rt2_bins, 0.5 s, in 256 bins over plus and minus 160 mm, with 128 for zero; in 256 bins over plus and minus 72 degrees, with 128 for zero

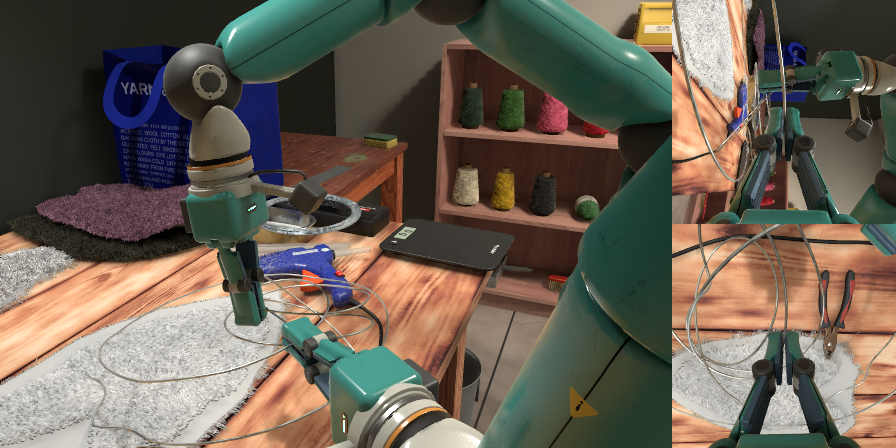R 571 -64 147, -12 12 -99, 41 91 6, 2. L 516 34 172, 48 -88 0, 0 1 100, 1. Camera 504 452 446, -5 -93 -37, -100 6 -2

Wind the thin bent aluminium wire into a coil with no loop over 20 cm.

0 130 97 125 120 128 36 255 128 128 128 128 128 128 255
